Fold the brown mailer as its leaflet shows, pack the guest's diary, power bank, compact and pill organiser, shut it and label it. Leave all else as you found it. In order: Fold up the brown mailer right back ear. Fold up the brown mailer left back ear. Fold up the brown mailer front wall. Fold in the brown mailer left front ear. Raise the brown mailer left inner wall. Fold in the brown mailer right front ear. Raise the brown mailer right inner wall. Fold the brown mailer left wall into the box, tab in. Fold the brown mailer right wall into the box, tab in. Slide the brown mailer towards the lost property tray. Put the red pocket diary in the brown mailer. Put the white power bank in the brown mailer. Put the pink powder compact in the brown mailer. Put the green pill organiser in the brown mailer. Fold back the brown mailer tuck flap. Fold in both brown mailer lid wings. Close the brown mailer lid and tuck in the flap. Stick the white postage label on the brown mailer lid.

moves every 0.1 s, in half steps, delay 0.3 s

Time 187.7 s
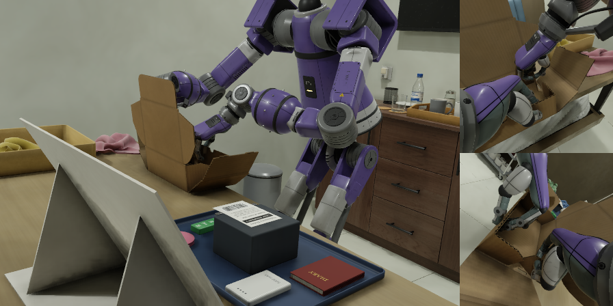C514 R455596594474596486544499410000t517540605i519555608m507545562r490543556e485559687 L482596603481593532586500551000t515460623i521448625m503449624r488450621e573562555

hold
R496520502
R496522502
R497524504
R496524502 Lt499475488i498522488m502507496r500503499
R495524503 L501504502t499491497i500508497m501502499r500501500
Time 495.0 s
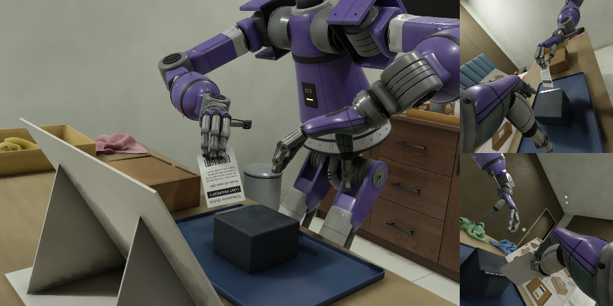C514 R498567487495568427503427431000t515544623i520555625m504555625r488555621e464536604 L540564449484598507593518467096t515512623i521395624m504394625r488393621e623506482

R448502564496538506500 L424514564500504500500
R446502565496540506500 L416516570499504503500
R446502563496538506500 L416516570499504503500
R446502565496540506500 L416516570501506502500
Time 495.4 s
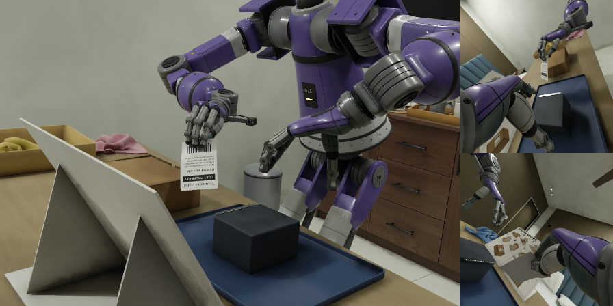C514 R488565500473566430487425434000t515544623i520555625m504555625r488555621e463540613 L533566455484598507592518466096t515512623i521395624m504394625r488393621e621508481

R446502563496538506500 L418516569e448534487
R446502565496540506500 L414516571501504502500e441532488
R446502565496540506500 L414516571501504502500
R446502565496540506500e507512521 L416516570501504502500
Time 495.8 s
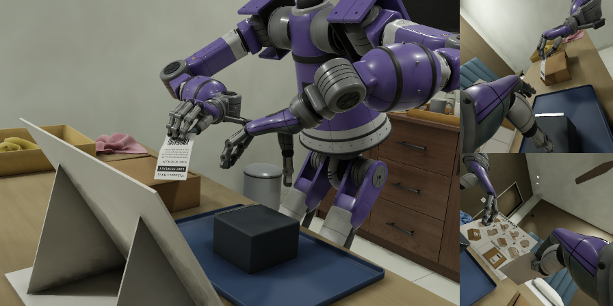C514 R476565513453563438473423442000t515544623i520555625m504555625r488555621e465544621 L515569469483598507591518462096t515512623i521395624m504394625r488393621e613516478

R446502560496538506500e507508519 L419516569499504503500
R451502556496534506500e508508516 L416516570499504503500
R459502545498528505500e506508513 L418516569501504502500
R472502531500520504500 L424514564501504502500
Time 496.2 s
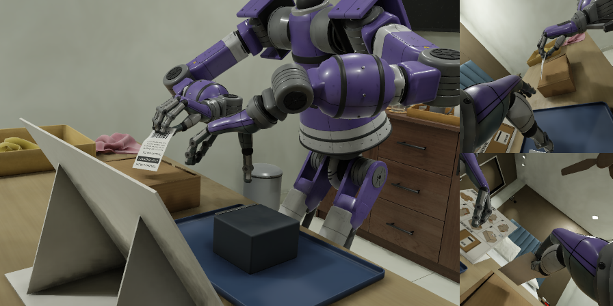C514 R464565527435559452462420453000t515544623i520555625m504555625r488555621e466548627 L498572483483598509590519460096t515512623i521395624m504394625r488393621e599523476

Rt501511496i500491497 L438512551501504502500
L461506529
L483504515
hold
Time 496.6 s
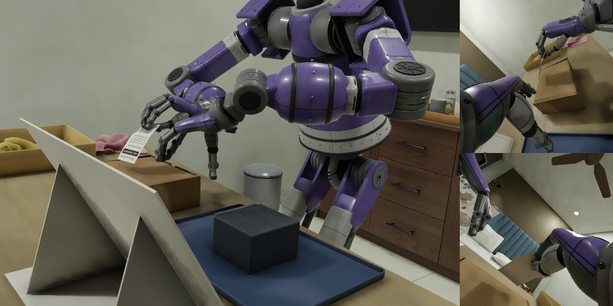C514 R455565538425556465456418463000t515544623i520555625m504555625r488555621e467549630 L481576498482598510588520457096t515512623i521395624m504394625r488393621e583530477

hold
R500500500
hold
hold
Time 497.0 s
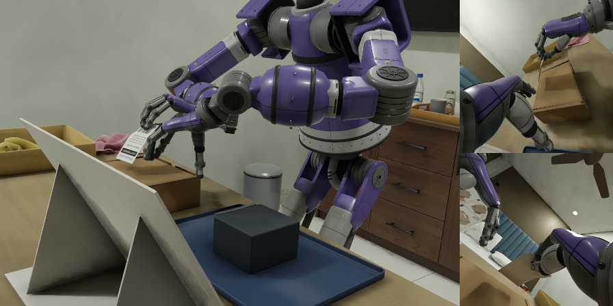C514 R455565538424556466456418463000t515544624i521555625m504555625r488555621e467549630 L476576502482598510588521456096t515512623i521395624m504394625r488393621e578532478

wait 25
Ri500490496
hold
hold
hold
hold
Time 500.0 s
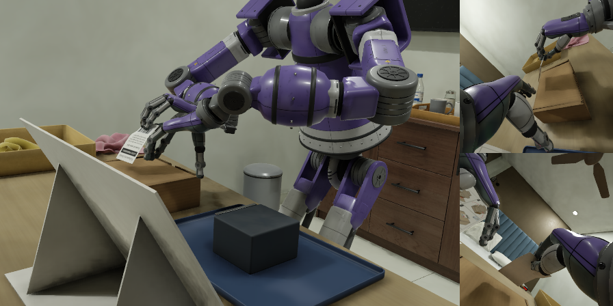C514 R455565538424556466456418463000t515544624i521555625m504555625r488555621e467549630 L476576502482598510588521456096t515512623i521395624m504394625r488393621e578532478

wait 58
Rt502511496i498490496m500497499
hold
R498508496501506502500
R498520490504514503500i500489495
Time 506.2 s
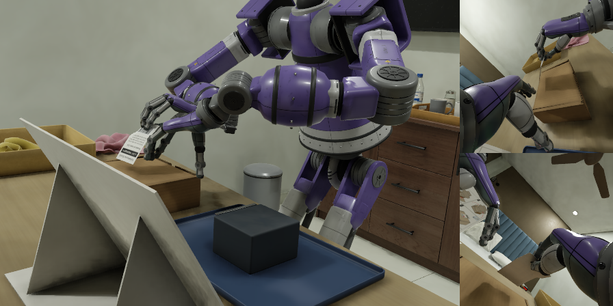C514 R455565538424556466456418463000t515544624i522554625m504555625r488555621e467549630 L476576502482598510588521456096t515512623i521395624m504394625r488393621e578532478

R499526487504514503500
R498524492 Lt500498501i500501500m500501500r500501500
R503524501 L488500517496504497500t500488502i500506501m500506500r500507500
R511526510 L467498542494508492500t500483501i500511501m500512500r500512500
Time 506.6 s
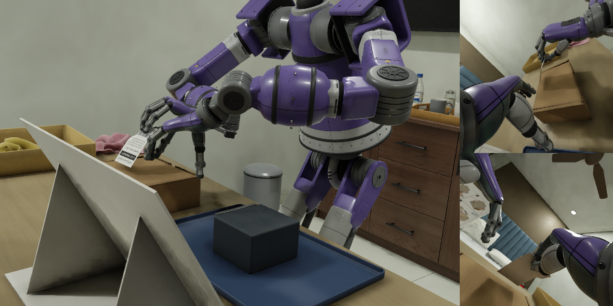C514 R455568537422555471455418465000t515543624i521554625m504556625r488555621e469551627 L476576502482598510588521456096t515512623i521395624m504394625r488393621e578532478

R518530514 L445498567491512485500i500508499m500512500r500513500
R516530515 L434496581489514481500t500492499i500506498m500512500r500513500e391490527
R518532514 L428498591487516482500i500506499m500505500r500506500e378484537
R514532511 L430498590487516482500t500498500i500505500m500505500r500504500
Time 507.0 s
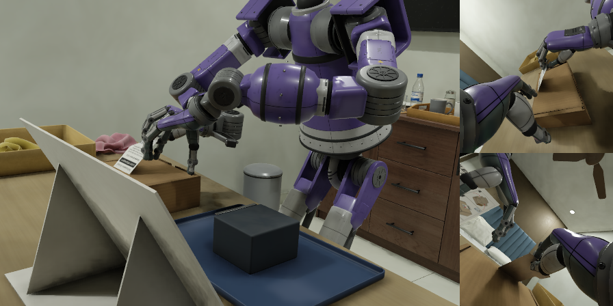C514 R456573537421555473455418465000t516543624i522553624m504556626r488555621e471554626 L472576507486599508587516453079t515498625i521406627m504403625r488403621e573532479

R513536509e509510500 L447514571489514485500
R511534508 L472534544494508492500
R507526506 L491546518
L499540507500500500500
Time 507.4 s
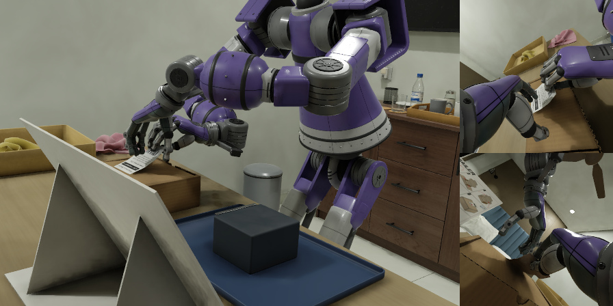C514 R459579540421555473455418465000t516543624i522553624m504556626r488555621e474557627 L458576525500600500582500442065t515493624i521413625m504412625r488412621e550530486

L501532502
L503526501
L504522498
Rt501513495i498491496m500496498r500499500
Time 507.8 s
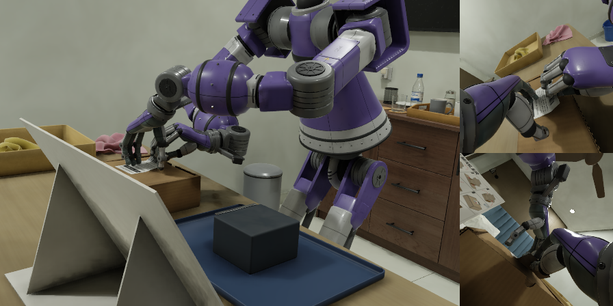C514 R460584541421555473455418465000t516543624i522553624m504556626r488555621e475558627 L456585529503600498580497441064t515493624i521413625m504413625r488413621e543532492

hold
hold
Rr500497499 L503516496496500495500i500498501
Lm499500500
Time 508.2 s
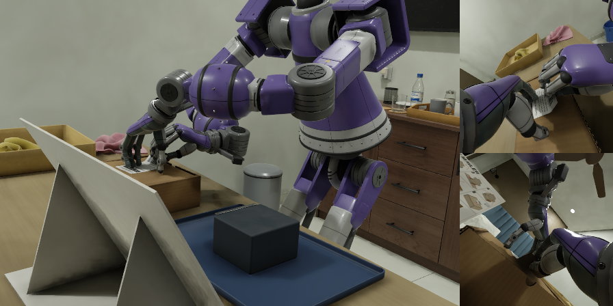C514 R460584541421555473455418465000t516543624i521553624m504555625r488556621e475558627 L455586529501600499580499440063t515493624i521415625m504413625r488413621e544534492

Li500497501
hold
hold
R500494500t500509497i500493498m500498499 Li499496500
R499492498t500503499i500498499m500499500r500499500
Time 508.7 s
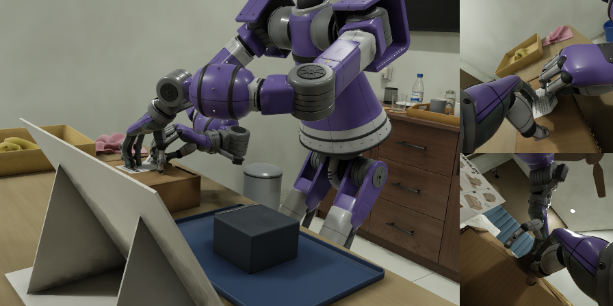C514 R460584541421555473454418465000t516543624i520553624m504555625r487555621e475558627 L455585529501600499580499440063t515493624i521415626m504413625r488413621e544534492

R499492498t500499500i500501500m500501500r500501500
R498492496t500499500i500502500m500502500r500502500 Li499496500
R496492497t500500499i500503500m500503500r500503500 Lm501500500
R496490497t500500499i500503500m500503500r500503500 Li499495500
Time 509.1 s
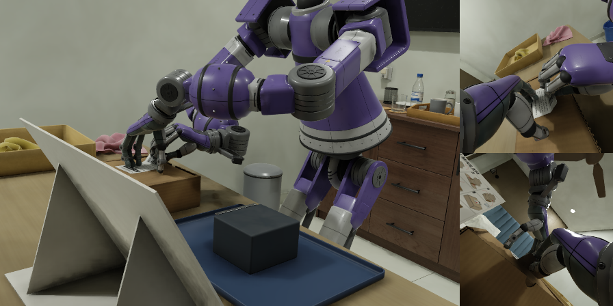C514 R460584541421555473455418465000t515541625i520553624m504555625r487555622e475558627 L455585529501600499580499440063t515493624i521415626m503413625r488413621e544534492

R497492499t500495499i500507500m500506500r500506500
R499492498t499491498i500510501m500508500r500508500
R504492505t499492498 Lm500501501
R511494510t499495498i500504501 Li499495500
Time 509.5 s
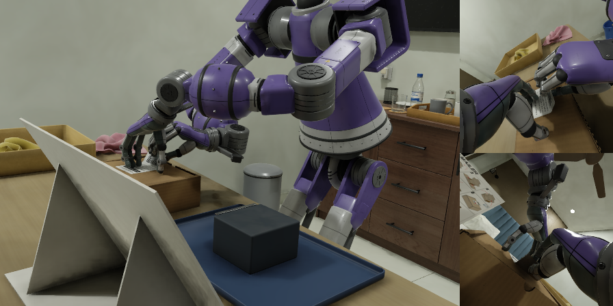C514 R459582540421555473455418465007t516535625i520556624m504558625r487559621e475558627 L456586529501600499580499440064t515493624i521415626m504413625r488413621e544534492

R521494517
R531492523t498502499
R540488528t497504499e521518526 Lm499497501
R542486529t497505499e529526533 Li499500500
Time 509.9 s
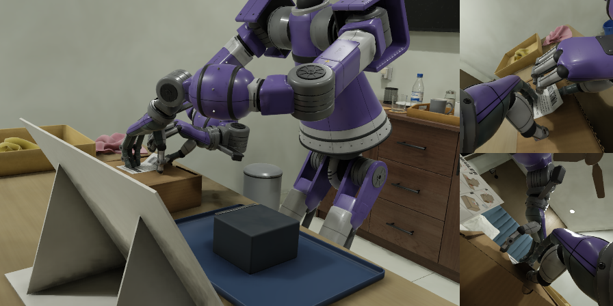C514 R460581541421555473455418465027t516523624i520565625m504566625r487566622e474557628 L455586529501600499580499440064t515493624i521412626m505416625r488413621e544534492

R540482530t497507499e531526534 Li499502500m499494502
R535480528t497508499e527522529 Lm499494502
R524484518t497509498e517512518 Li499503500m499494502
Rt497508498e508506507 Lm500499500
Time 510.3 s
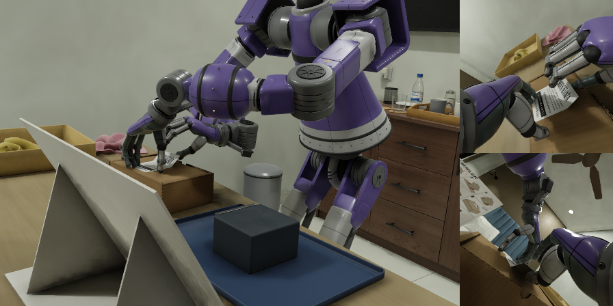C514 R467580547421555473455418465029t516522625i520565626m504566625r487566622e478561632 L455586530501600499580499440064t515493624i521410625m505417624r488413621e544534492

Rt497508498 Lm500501499
Li498503500
Rt498506499 Lm500501499
Li498504500m500501500
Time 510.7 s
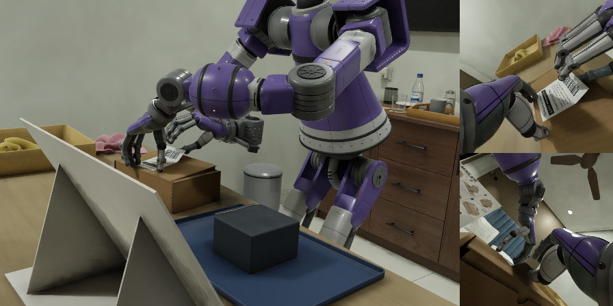C514 R470578549421555473455418465023t515527624i520565626m504566625r487566622e481563636 L455585530500600500580500440066t515493624i522412625m504412626r488413621e544534492

Li498504501
hold
Rt499503499 Li498505501
Rt499502499
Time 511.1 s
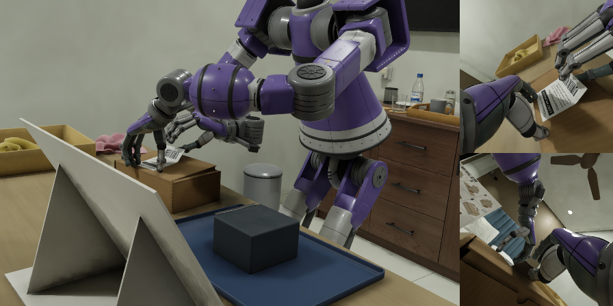C514 R470578550421555473455418465020t514530624i520565626m504566625r487566622e482563636 L455585530500600500580500440065t515493624i522412625m504414625r488413621e544534492

Rt499501499 L506516493t500502500i497503501m500498500r500498500
L509492496496496495500t500506500i497498501m500494500r500494500
Rt500501500 L517468503496492495500i498498501
Rt500501500 L537464522497484499500i500498500
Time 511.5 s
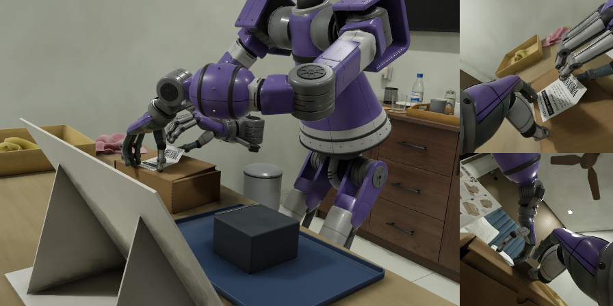C514 R471577550421555473455418465020t514531624i520565626m504566625r487566622e482563636 L455585530500600500580500440065t515493624i521412625m504414625r488413621e544534492

Rt500499500 L560482538500476500500i502498499
L561508536500476500500i502498499e542508481
Rt501498501 L543520526500482500500
Rt501498501 L520522515
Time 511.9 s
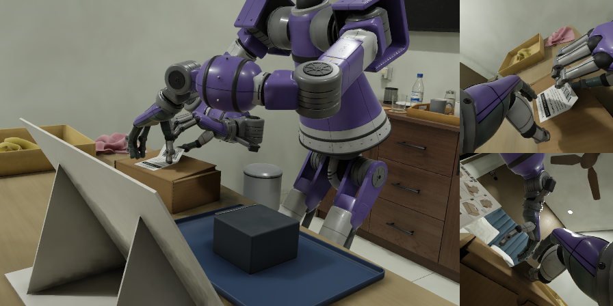C514 R470577549421555473455418465019t514531624i520565626m504566625r487566622e481563636 L461580532501600498585498447074t515498624i519410626m504408625r488407621e546532489

R499502498 L510524507
R496506495 L503518501
R492508493t501499500 L500518500
R495506494 L499520498
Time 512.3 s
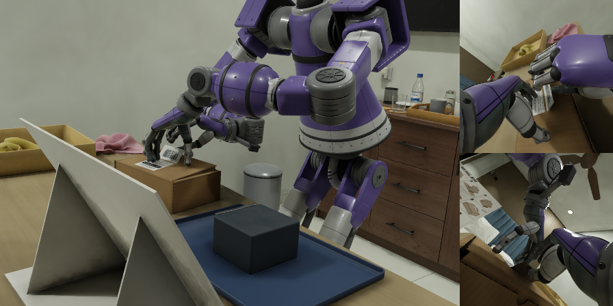C514 R471577550421555473455418465021t514529624i520565626m504566625r487566622e482563636 L469584537501600499590498456076t515498624i521408625m504408625r488407621e553534487

L500522500
Rt501500500 L502520499
Lm500497501
R499496498t502501500 Lm500497502
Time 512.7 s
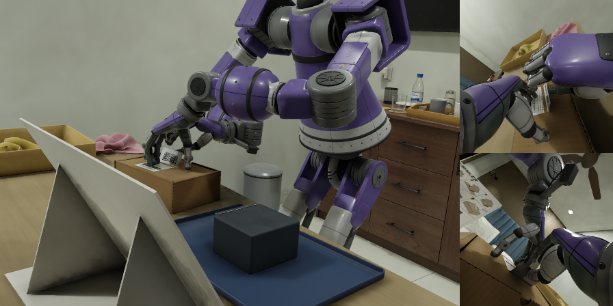C514 R470578548421555473455418465023t514528624i520565626m504566625r487566622e482563636 L468586537500600499590499456075t515498624i521408625m504409624r488407621e553536487

R497492499 Lm500496502
R497486499
R499484498
R500482500t500505499 Li500499501m500495503
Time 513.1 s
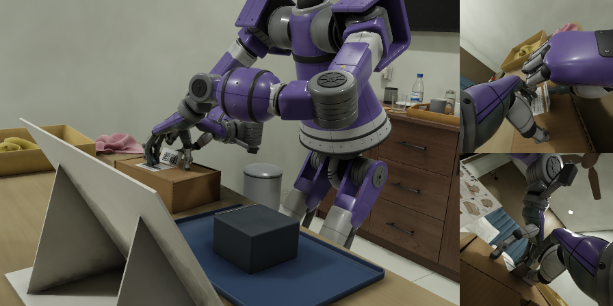C514 R470578548421555473455418465024t515526625i520565626m504566625r487566622e482563636 L468586537499600499590501456075t515498624i521408625m504410624r488407621e554536488

R502480499t500507499 Lm500494503
Rt499510498
Rt498512498 Lm499493503
Rt499505499
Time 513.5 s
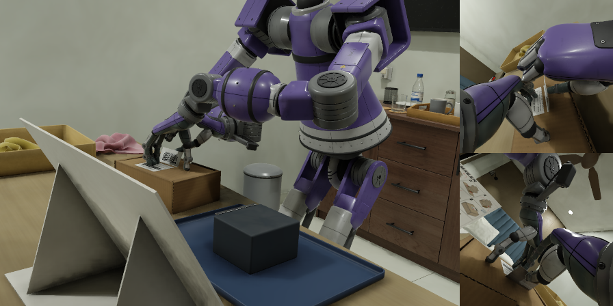C514 R469576548421555473455418465030t517521626i520565626m504566625r487566622e481563636 L468586537498600500590501456075t515498624i521408626m504410624r488407621e554536487

Rt499499500 Li500501499m499492502
hold
Rt500498500
Lm500491501
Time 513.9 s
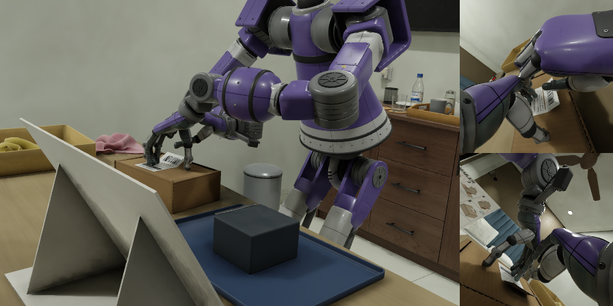C514 R470574548421555473455418465020t515531624i520565626m504566625r487566622e481563636 L468586537498600499590501456075t515498624i521407626m504410625r488407621e554536487

hold
Lm500491501
Lm500490501
hold
hold
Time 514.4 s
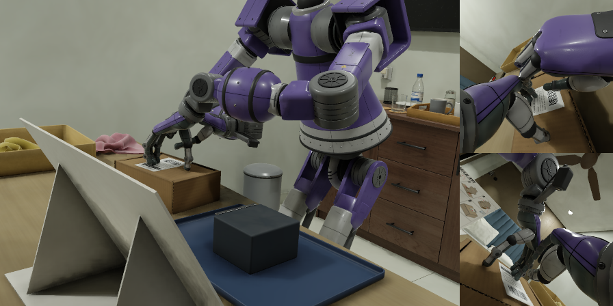C514 R470574548421555473455418465022t515528624i520565626m504566625r487566622e481563636 L469586537498600499590501456075t515498624i521408625m504409625r488407621e554536487

R496500500 Lm500490502
hold
R496502500 Lm499489502
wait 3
R480494523 Lm500488501
R460488547t500497500i501503500m500503500r500503500 L501516497
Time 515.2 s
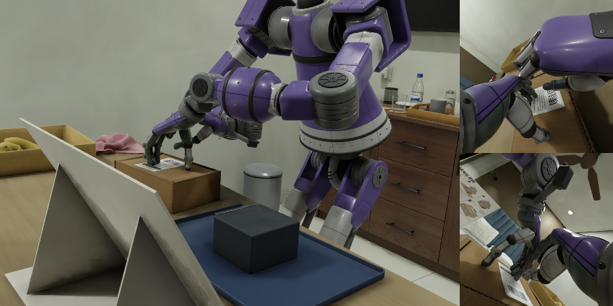C514 R470574548421555473455418465022t515528624i520565626m504566625r487566622e481563636 L469586537498600499590501456075t515498624i521408625m504409625r488407621e554536487

R442484565t500491500i501509500m500508500r500509500e468454573 L499500498
R431482565t500486500i500513500m500513500r500513500e466444578 L501482502t500498500i500502500m499491501r500502500
R420482560t500485500i500515500m500515500r501514500e468438574 L510474517498504492500m499495501
R415482549r500510500e476436566 L525476535496506491500m500507500
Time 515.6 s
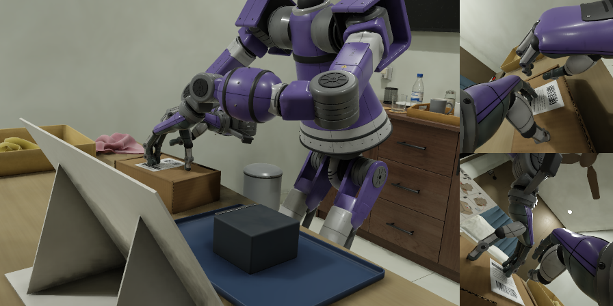C514 R465573555421555473455418465026t515526624i521567626m504567625r487568622e479560641 L469586537499600499590501456076t515498624i521408625m504408625r488407621e554536487

R412484543e479436558 L540492548m501510499
R409484542t500498500r500502500 L544510548
R411488541 L532530531m500504499
R411486541 L515536513
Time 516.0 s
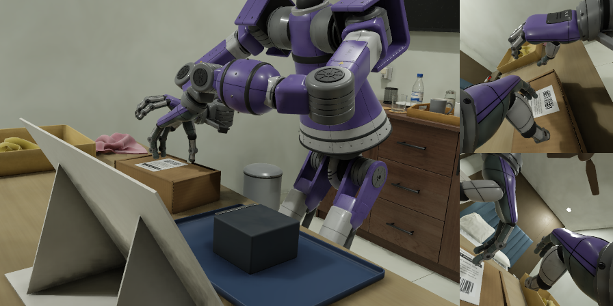C514 R448569566421555473455418465058t515511624i521583626m504583625r487584622e472548656 L472581542503600497588496454075t515497624i521410625m504403626r488409621e552534487

R426488535 L504526503
R444490526 L500508500
R467496515 L502482499m500499501
L504452494
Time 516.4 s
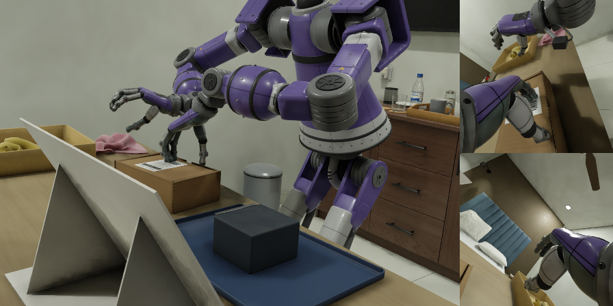C514 R429566575421555473455418465060t515509624i521584626m504584625r488584622e470536667 L478586547503600497588496454072t515497624i521410625m504410624r488409621e554538488

L513434472501494502500e516462473
L525442444503488505500
L535456420504482509500
L540472411505480511500
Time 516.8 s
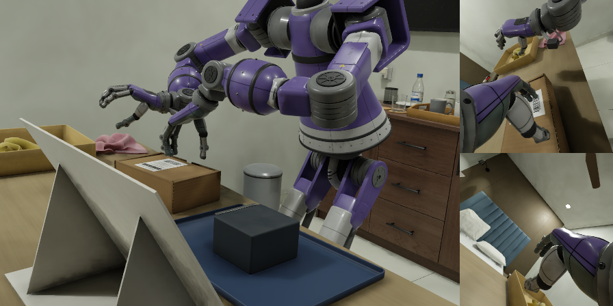C514 R423565577421555473455418465060t515509624i521584626m504584625r488584622e470532670 L478580546504600497589496454072t515497624i521410625m504409625r488409621e554536487

L543480407505478511500
L543480407503478512500
L545480406503478512500
L542480410503480512500
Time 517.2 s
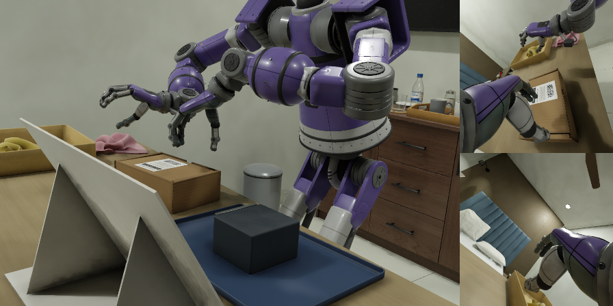C514 R424565577421555473455418465060t515509624i521584626m504584625r488584622e470532670 L485571530497600500594503466072t515497624i521410625m504409625r488409621e568530479

L534484422504484509500
L526488442503488505500
L513494467501492502500
L506498489
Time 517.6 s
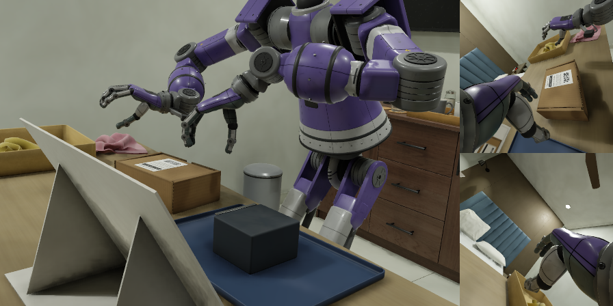C514 R424565577421555473455418465060t515509624i521584626m504584625r488584622e470532670 L494567512488599502597512480072t515497624i521410625m504409625r488409621e589525476

hold
L500500500500500500500
hold
hold
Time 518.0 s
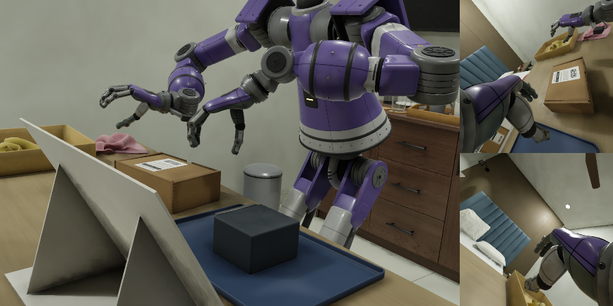C514 R424565577421555473455418465060t515509624i521584626m504584625r488584622e470532670 L496566506486599502598514485072t515497624i521410625m504409625r488409621e597521475

hold
hold
hold
R502500499
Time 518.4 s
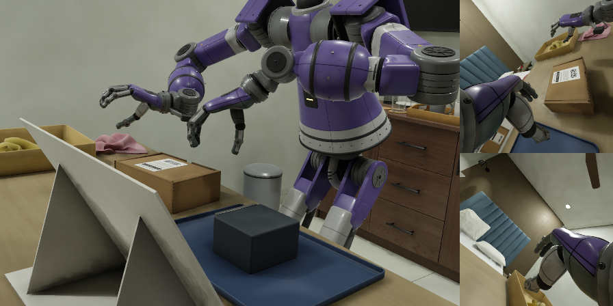C514 R424565577421555473455418465060t515509624i521584626m504584625r488584622e470532670 L496566506486599502598514485072t515497624i521410625m504409625r488409621e597521475

hold
hold
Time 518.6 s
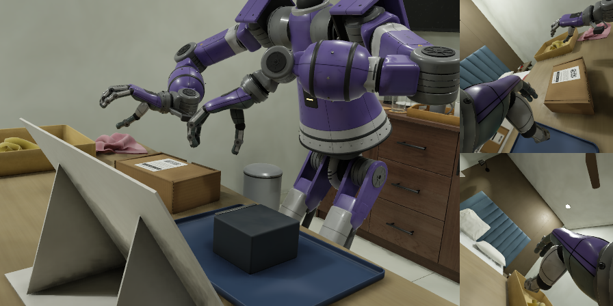C514 R424565577421555473455418465060t515509624i521584626m504584625r488584622e470532670 L496566506486599502598514485072t515497624i521410625m504409625r488409621e597521475

hold
hold
hold
hold
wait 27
done
